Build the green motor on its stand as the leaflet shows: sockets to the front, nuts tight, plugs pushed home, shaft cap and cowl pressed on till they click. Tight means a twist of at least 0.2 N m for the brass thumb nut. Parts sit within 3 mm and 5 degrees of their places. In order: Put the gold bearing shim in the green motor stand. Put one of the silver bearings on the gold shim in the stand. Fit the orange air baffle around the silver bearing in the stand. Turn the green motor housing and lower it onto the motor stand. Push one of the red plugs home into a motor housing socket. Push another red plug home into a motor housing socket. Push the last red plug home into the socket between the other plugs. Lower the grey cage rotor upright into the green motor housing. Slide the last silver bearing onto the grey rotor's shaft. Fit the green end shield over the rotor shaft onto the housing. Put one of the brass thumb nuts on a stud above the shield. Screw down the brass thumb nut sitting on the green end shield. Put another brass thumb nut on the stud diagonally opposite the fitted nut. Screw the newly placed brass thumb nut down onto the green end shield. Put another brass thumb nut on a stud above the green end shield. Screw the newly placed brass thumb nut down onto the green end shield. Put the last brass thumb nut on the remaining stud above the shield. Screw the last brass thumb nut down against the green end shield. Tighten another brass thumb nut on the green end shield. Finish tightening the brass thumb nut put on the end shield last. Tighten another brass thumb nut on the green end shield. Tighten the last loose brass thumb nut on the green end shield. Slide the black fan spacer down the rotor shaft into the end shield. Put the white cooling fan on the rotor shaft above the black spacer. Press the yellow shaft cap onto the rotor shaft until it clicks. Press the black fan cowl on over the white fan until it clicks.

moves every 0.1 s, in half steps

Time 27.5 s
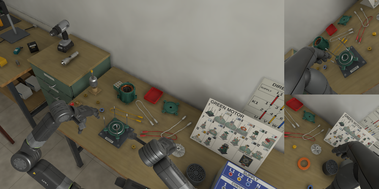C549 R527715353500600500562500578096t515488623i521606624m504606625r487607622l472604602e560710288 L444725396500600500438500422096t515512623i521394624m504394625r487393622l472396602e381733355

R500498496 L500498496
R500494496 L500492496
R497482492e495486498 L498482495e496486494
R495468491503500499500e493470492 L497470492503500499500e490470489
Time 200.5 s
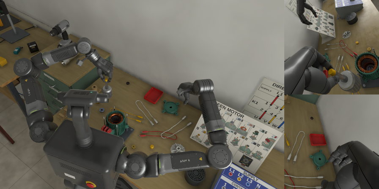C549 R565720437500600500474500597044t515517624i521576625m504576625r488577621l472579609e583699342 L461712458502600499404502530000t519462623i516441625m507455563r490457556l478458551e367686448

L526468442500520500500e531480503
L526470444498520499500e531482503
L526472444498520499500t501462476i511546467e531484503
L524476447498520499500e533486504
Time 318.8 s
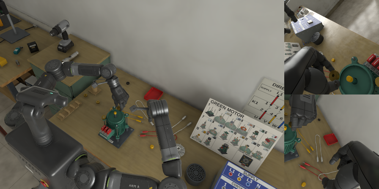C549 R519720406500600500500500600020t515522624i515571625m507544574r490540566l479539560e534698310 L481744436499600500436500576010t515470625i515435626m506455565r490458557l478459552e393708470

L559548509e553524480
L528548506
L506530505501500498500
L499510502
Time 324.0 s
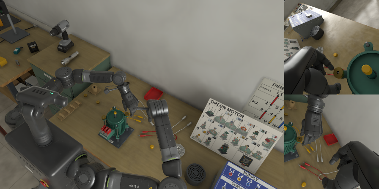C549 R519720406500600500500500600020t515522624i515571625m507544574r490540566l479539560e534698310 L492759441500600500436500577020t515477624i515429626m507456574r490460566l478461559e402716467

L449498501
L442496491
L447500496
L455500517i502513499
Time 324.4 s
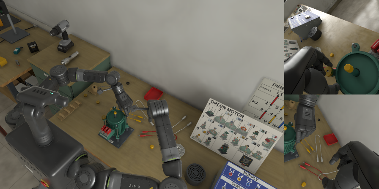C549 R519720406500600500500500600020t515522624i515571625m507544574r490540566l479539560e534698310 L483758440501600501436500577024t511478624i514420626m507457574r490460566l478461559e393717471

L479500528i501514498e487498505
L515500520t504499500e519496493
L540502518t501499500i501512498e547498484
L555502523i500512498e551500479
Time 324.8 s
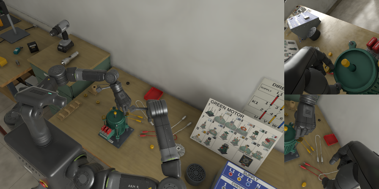C549 R518719406500600501500499600020t515522624i515571625m507544574r490540566l479539560e534698310 L482758442500600499438501578020t516477624i519429626m507457574r490460566l478461559e394717470

L560502523i497508498e549498478
L560502512t499500500i494503498e541494481
L546500505i492499499
L509504509499500502500i491493501 B500500500
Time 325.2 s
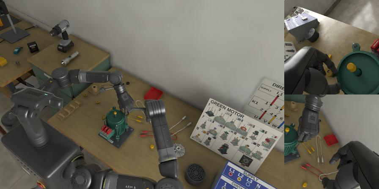C549 R516719406500600500500500600020t515522624i515571625m507544574r490540566l479539560e533698311 L485759440498600499439500579012t514477624i521443623m507457574r490460566l478461559e400717467

L509504515i490488502
L513504515t502500500i491488502
Lt503500500i491487502
R500498500 Lt504500500i491484502
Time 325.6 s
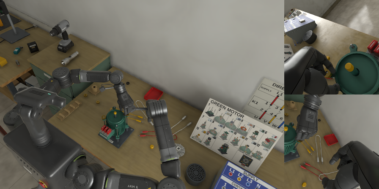C549 R518720406500600501500499600020t515522624i515571625m507544574r490540566l479539560e534698310 L484759439496600497442500582014t512478624i517440623m507457574r490460566l478461559e399718468

L517504516t505500500i490483501
L516502514t507500500i490481501
Lt507500501i489480502
L515502511t508501501i489479501
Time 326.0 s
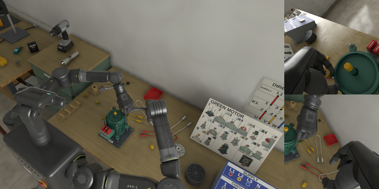C549 R518719406500600500500500600020t515522624i515571625m507544574r490540566l479539560e533698310 L483759439496600497442500582014t511476624i516438623m507457574r490460566l478461559e399718468

L513502510t510501501i489477501
L513502510i489476501
L511502509t512502501i489475501
L510500507t513502501i489474500
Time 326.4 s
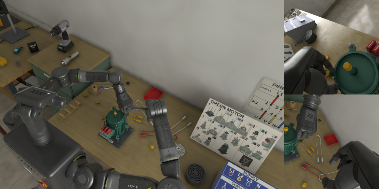C549 R518719406500600500500500600020t515522624i515571625m507544574r490540566l479539560e533698310 L483758440496600497442500582015t510475624i515434625m507457574r490460566l478461559e398717469

L510500507t514503501i489475499
L502500501t511501500i494495498
Lt506500499i501514500
Lt504499499i503519500
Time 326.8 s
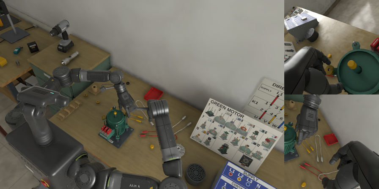C549 R519720406499600500500500600020t515522624i515571625m507544574r490540566l479539560e533698310 L485759441497600498440500580029t520479625i512413626m507457574r490460566l478461559e397717469

Lt503499500i503516500
L495494498501496498500t500494499i503503500
L494480499502490496500t500477494i503518497m500500498r500499498l501500498
L501472498504484495500t502460485i504534490m500500497r500500497
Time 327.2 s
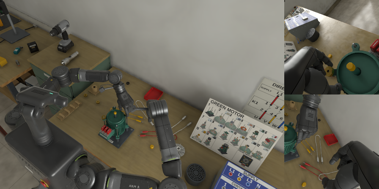C549 R519720406500600500500500600020t515522624i515571625m507544574r490540566l479539560e533698310 L484757440498600499438500579020t517474624i516421626m507457574r490460565l479461559e396716469

L523478493t503460481i504541486m500500497r500500497l501500497
L538492493t498521505i498497501m500500502r500500502l500500502
R501500503 L532498501i495485503r500500502l500500502
Lt497532510i495484503
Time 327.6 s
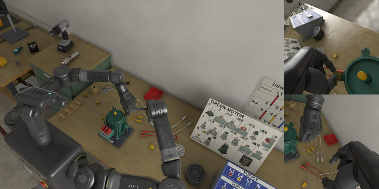C549 R518720406500600500500500600020t515522624i515571625m507544574r490540566l479539560e533698310 L490755438499600500434499575008t516468622i517432625m507457573r490460565l479461559e400715467

Li498494500r500500501l500500501
hold
hold
hold
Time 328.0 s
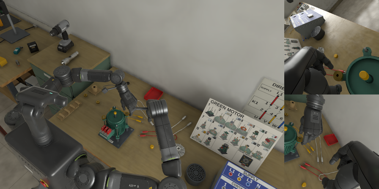C549 R518720406500600500500500600020t515522624i515571625m507544574r490540566l479539560e533698310 L490755439499600500434499575025t515481625i515426625m507457574r490460566l479461559e400715467

hold
L498498499
hold
hold
hold
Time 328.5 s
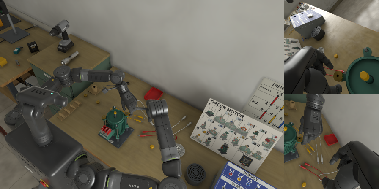C549 R519720406500600500500500600020t515522624i515571625m507544574r490540566l479539560e533698310 L490755438499600500434499575025t515481625i515426625m507457574r490460566l479461559e400715467

L495512498499502497500t500496499i500503500e497502501
L493524497499504497500t500492499i500505500
L493520497t501478495i502519496m500500497r500499498l500500498
Lt500499500i500501500m499500500r499500500l500501500
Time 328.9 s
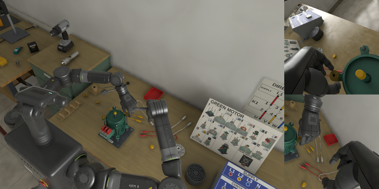C549 R518720406500600500500500600020t515522624i515571625m507544574r490540566l479539560e533698310 L489758438500600500436500577012t515472623i516433624m507457574r490460566l479461559e399716468

Ll500500501
Lt500508502i499494502m500500502r500500501l500500501
Li499497501
L499498502t500501500
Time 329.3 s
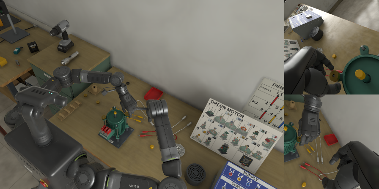C549 R519720406500600500500500600020t515522624i515571625m507544574r490540566l479539560e533698310 L489759438500600500436500576020t515478625i515428626m506457574r490460566l478461560e399716468

L511498514
L517498521i500501500
L493498515
L461498504
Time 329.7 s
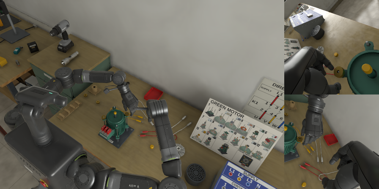C549 R519720406500600500500500600020t515522624i515571625m507544574r490540566l479539560e533698310 L491759441500600500436500577019t515477624i515429626m506457574r490460566l478461560e401717467

L443496494
L442498491
L449500506i502510498
L464500526i502512498
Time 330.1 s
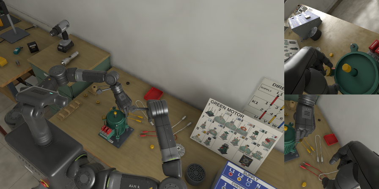C549 R519720406500600500500500600020t515522624i515571625m507544574r490540566l479539560e533698310 L481758440501600500436500577022t510477624i515423626m506457574r490460566l478461560e391717471

L499500526t506500501i501511498e503496499
L531502518t502498500i501508499
L549502518t501493499i500510499m500500498r500500499l501500499
L553500513502500501500t499500500i498494501m499500500r499500500l501500500
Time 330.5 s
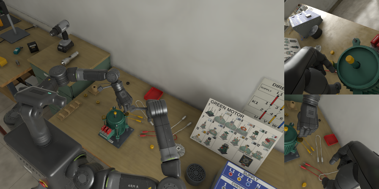C549 R518720406500600500500500600020t515522624i515571625m507544574r490540566l479539560e533698310 L485758445501600499436501577012t516475624i517440623m506457574r490460566l479461559e395717469

L546502495i497487503r500500501
L529500474i497487502m500500501r500500501
L495496473t500502500i499496501
L460494482i500501500
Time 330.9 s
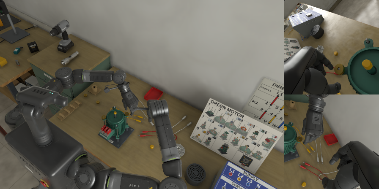C549 R519720406499600500500500600020t515522624i515571625m507544574r490540566l479539560e533698310 L491759442500600500436500577020t515477624i514427626m506457574r490460566l479461560e401717467

L444498488
L445500490e454494519
L453500507i502511499
L465500524i502513498
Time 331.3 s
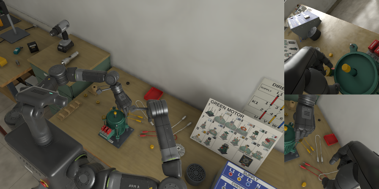C549 R519720406500600500500500600020t515522624i515571625m507544574r490540566l479539560e533698310 L481758440500600501436500577021t514477624i515425626m506457574r490460566l479461560e391716471

L501500527i501509498
L531502518
L550502512i500503500
L550500510i499496501
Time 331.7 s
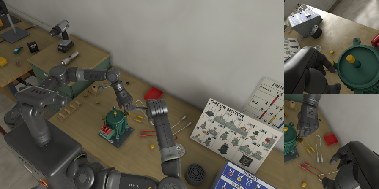C549 R518720407500600500500500600020t515522624i515571625m507544574r490540566l479539560e533698310 L485758445500600500436500577014t515477624i517440623m506457574r490460566l479461560e395717469

L543500493i498490503
L529500474i498489502
L495496473i499495501
L459496484i500499500e468492516
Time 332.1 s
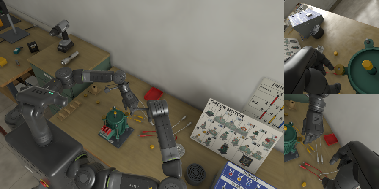C549 R519720406499600500500500600020t515522624i515571625m507544574r490540566l479539560e533698310 L491759442500600500436500577020t515477624i515429625m506457574r490460566l479461560e401717467

L443496490
L445498490
L453500507i502511499
L464500526i501512499
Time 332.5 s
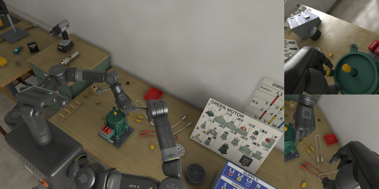C549 R518720406500600500500500600020t515522624i515571625m507544574r490540566l479539560e533698310 L481758440500600501436500577021t513477624i515426626m506457574r490460566l479461560e391716471

L499502526i500507499
L532504517
L551502512
L552500511i499496501
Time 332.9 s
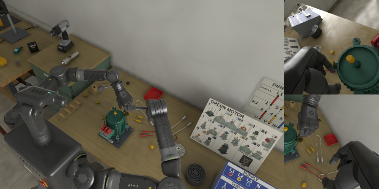C549 R518720406500600500500500600020t515522624i515571625m507544574r490540566l479539560e533698310 L485758445500600500436500577014t515477624i517440623m506457574r490460566l479461560e395717469

L545500492i498490502
L529500474i499489502e526492486
L494496475i500496500
L459496484i500499500
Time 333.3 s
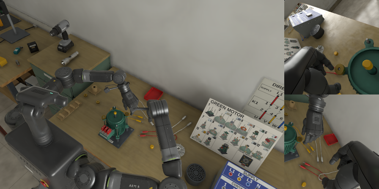C549 R519720406499600500500500600020t515522624i515571625m507544574r490540566l479539560e533698310 L491759442500600500436500577020t515477624i515429625m506457574r490460566l479461560e401716467

L444498488
L446498489
L453500507i502510499
L464500526i501512499
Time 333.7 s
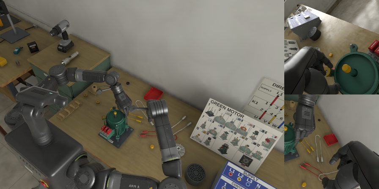C549 R519720406500600500500500600020t515522624i515571625m507544574r490540566l479539560e533698310 L481758440500600501436500577021t514477624i515426626m506457574r490460566l479461560e392716471

L498500528i501508499
L531502518i501507499
L550502512i500502500
L551500508i499497501e549494478
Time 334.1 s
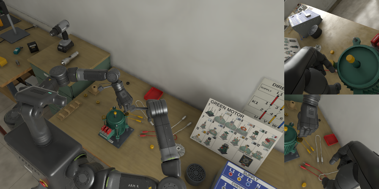C549 R518720406500600500500500600020t515522624i515571625m507544574r490540566l479539560e533698310 L485758445500600500436500577014t515477624i517439623m506457574r490460566l479461560e395717469

L545500492i498490502
L529500474i498489502
L494498475i499495501
L461496484i500499500
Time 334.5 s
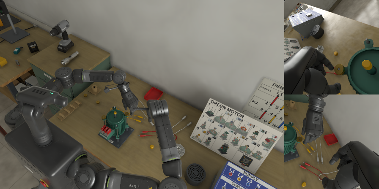C549 R519720406499600500500500600020t515522624i515571625m507544574r490540566l479539560e533698310 L491759442500600500436500577020t515477624i515428626m506457574r490460566l479461560e401716467

L446496489
L444498488
L451500506i502511499
L464500526i502513499e471498511
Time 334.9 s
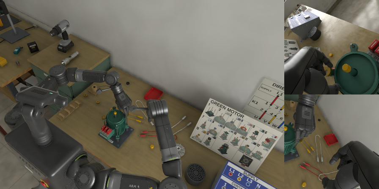C549 R519720406500600500500500600020t515522624i515571625m507544574r490540566l479539560e533698310 L481758440501600501436500577021t513477624i515425626m506457574r490460566l479461560e392717471

L499500526i501509499e503496499
L532502517i501507499
L550502512
L550500510i499497501
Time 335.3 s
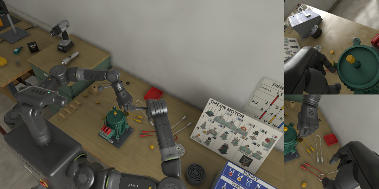C549 R518720406500600500500500600020t515522624i515571625m507544574r490540566l479539560e533698310 L485758445500600500436500577014t515477624i517439623m506457574r490460566l479461560e395716469

L545500494i498490502
L531500475i498490502
L495498473
L460496482i500499500
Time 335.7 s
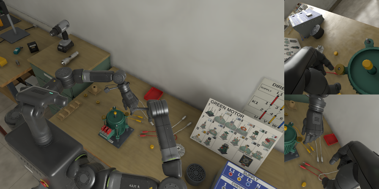C549 R519720406499600500500500600020t515522624i515571625m507544574r490540566l479539560e533698310 L491759442500600500436500577020t515477624i515429625m506457574r490460566l479461560e401717467

L444496488e455494521
L445498490e454494519
L452500509i502510499e460498515
L464500526i502513499
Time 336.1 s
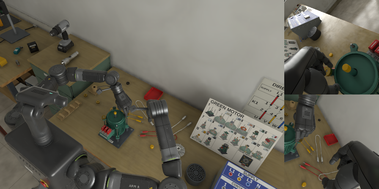C549 R519720406500600500500500600020t515522624i515571625m507544574r490540566l479539560e533698310 L481758440500600501436500577021t513477624i515425626m506457574r490460566l479461560e391716471

L499500526i501509499
L532502517
L550502512i499502500
L550500510i499496501
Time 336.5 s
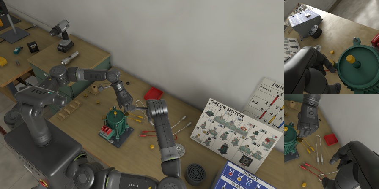C549 R518720406500600500500500600020t515522624i515571625m507544574r490540566l479539560e533698310 L485758445500600500436500577014t515477624i517440623m506457574r490460566l479461560e395717469

L543500493i498490502
L529498474i498489502
L494496475i499496500
L461496484e464492517
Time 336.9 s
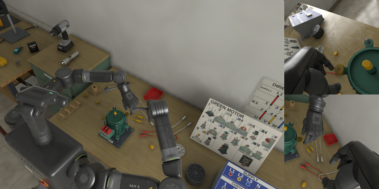C549 R519720406499600500500500600020t515522624i515571625m507544574r490540566l479539560e533698310 L491759442500600500436500577020t515477624i515429626m506457574r490460566l479461560e401717467

L444498488
L447498487i501504500
L462500492i502511499
Li502513499
